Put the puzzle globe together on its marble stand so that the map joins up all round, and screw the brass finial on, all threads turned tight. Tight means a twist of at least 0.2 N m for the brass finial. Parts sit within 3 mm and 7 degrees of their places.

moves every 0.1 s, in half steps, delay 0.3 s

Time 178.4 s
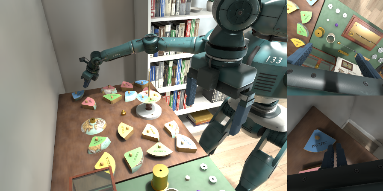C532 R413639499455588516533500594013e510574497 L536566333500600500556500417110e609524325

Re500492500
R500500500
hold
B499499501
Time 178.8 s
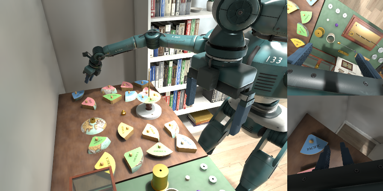C532 R415634505455587519539500592026e513571504 L536566333500600500556500417110e609524325

B500495506
B501487516
B502478527
B502473533
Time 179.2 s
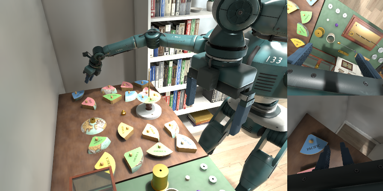C532 R415634505455587519539500592026e512570503 L536566333500600500556500417110e610524325

B502473533
B502478528
B501486518
hold
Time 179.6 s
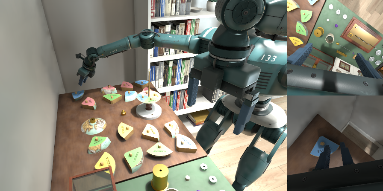C532 R406635497454587516533500594026e503570502 L538566333500600500561500421110e612524330

hold
hold
hold
hold
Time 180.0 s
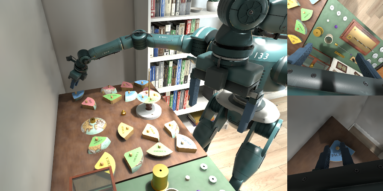C532 R398635490453587513527500596026e495570500 L540566334500600500566500425110e613524335

hold
R500514502
R498528502
R498536502
R498532500
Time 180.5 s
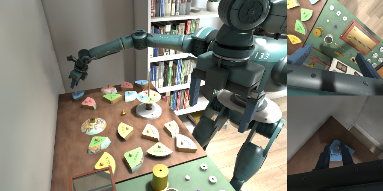C532 R399635490453587513528500596026e495570500 L540566333500600500566500425110e613524334

R500528500
R500522500
R500516500
R500510500
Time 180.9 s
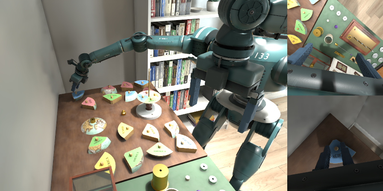C532 R398641490453587513528500596026e495573498 L540566333500600500566500425110e613524334

hold
hold
R500500500500500500474
hold
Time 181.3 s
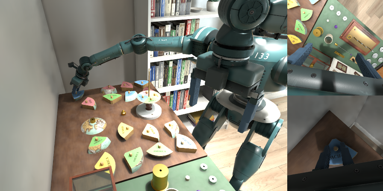C532 R398644490453587513528500596026e494575497 L540566333500600500566500425110e613524334

hold
hold
hold
hold
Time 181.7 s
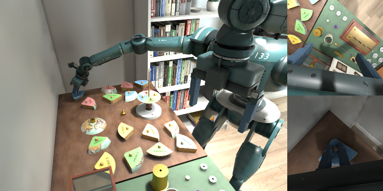C532 R398644490453587513528500596012e494575497 L540566333500600500566500425110e613524334

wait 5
R500498498
hold
hold
hold
R502476498500498500500
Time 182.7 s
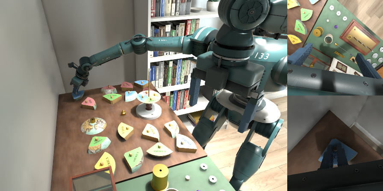C532 R398644490453587513528500596010e494575497 L540566333500600500566500425110e613524334

R510450495500492500500
R533440485500478500500
R556444474500464500500
R571454465500446498500
R579462460500428498500
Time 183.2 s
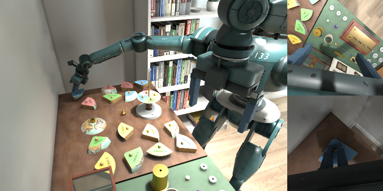C532 R399640490453587512525500597010e495572500 L540566333500600500566500425110e613524334

R579470460500414498500
R577476462500408498500
R571480463500406498500
R567482465500406498500
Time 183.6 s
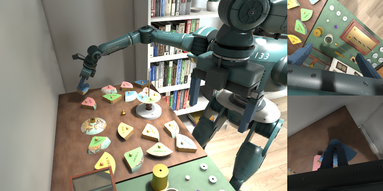C532 R413630483452587495489499599010e505568519 L540566333500600500566500425110e613524334

R565482467500404498500
R565482469500404498500
R563484469500404498500
R561486469500404498500
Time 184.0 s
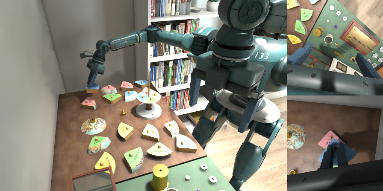C532 R428625476465587467430499571010e513571529 L540566333500600500566500425110e613524334

R563484467500404498500
R563484467500404498500e471482466 Le500500500
R563484469500406498500e467478459
R563484469500404498500
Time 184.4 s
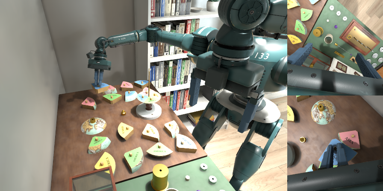C532 R441621469494587452401499511010e512570528 L540566333500600500566500425110e613524334

R567486469502404498500
R567486467500406500500
R569484465500406500500
R573484466500406498500
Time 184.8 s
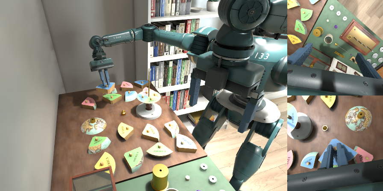C532 R455618463527587459417500445010e506567521 L540566333500600500566500425110e613524334

R577484464500410498500
R585484465500414500500e486484471
R587486467500428500500e493480481
R586490473500442500500
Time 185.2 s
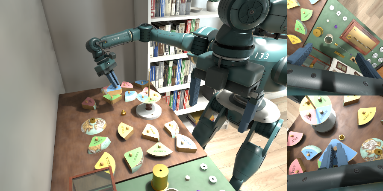C532 R469615456546588485470500405010e501565512 L540566333500600500566500425110e613524335

R575500484500462498500
R556506496500480498500
R534508503
hold
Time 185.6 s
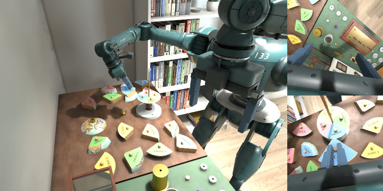C532 R487612450547588512523500403010e499561508 L540566333500600500566500425110e613524334

hold
hold
R514504505498500502500
R525508510
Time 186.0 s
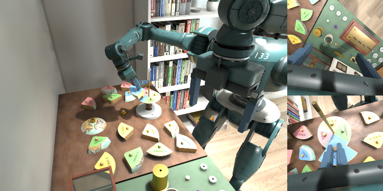C532 R495613450546587516532500405010e500562509 L540566334500600500566500424110e613524334

R525508512498498502500
R517508507
R510510503
R504512500
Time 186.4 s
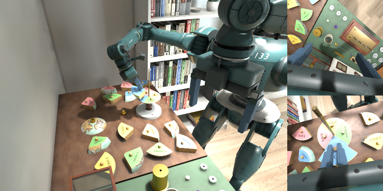C532 R498614451545588515532500405010e501563512 L540566333500600500566500425110e613524334

R500516500
R500518502
R500518500
R500518500
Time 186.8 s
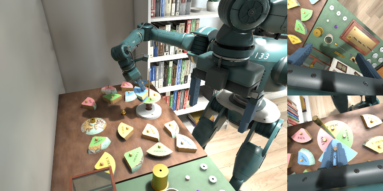C532 R500616452545588515533499405010e502564513 L540566333500600500566500425110e613524334

hold
hold
hold
R498506500498500500515
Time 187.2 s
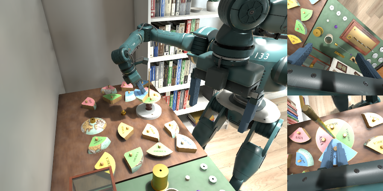C532 R500620452545588515533500406011e501565513 L540566333500600500566500425110e613524334

hold
R500504500
hold
R500496500
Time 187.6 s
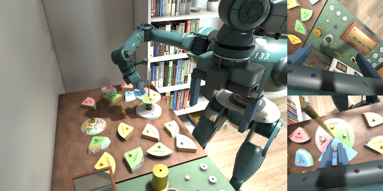C532 R500620452545588515533499406019e501565513 L540566333500600500566500425110e613524334

R494480498
R488462495
R481450488500496502500
R474448478500486504500
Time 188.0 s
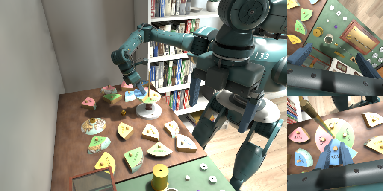C532 R500620452545588515533499406025e501565513 L540566333500600500566500425110e613524334

R461440459497472510500e478464444
R452434442495462514500e476454426
R451434436495458514500
R455446438495460512500
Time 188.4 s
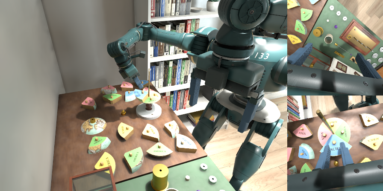C532 R495610448542589517539499408025e500562510 L540566334500600500566500425110e613524334

R464464449493470509500
R473482462496480506500
R485496481
R494500494
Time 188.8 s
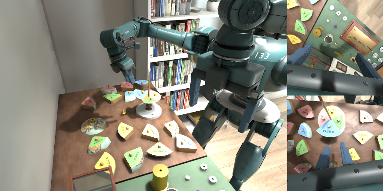C532 R485597436528593523563500423025e496554495 L540566333500600500566500425110e613524334

hold
R500500500
B500500499
B500501494
B499502483
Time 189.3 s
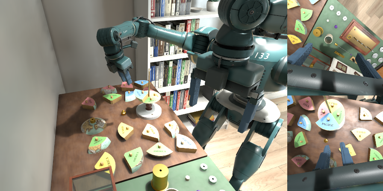C532 R483596432525594524568500427025e495552489 L540566333500600500566500425110e613524334

B499504470
B498505458
B498507447
B497508438
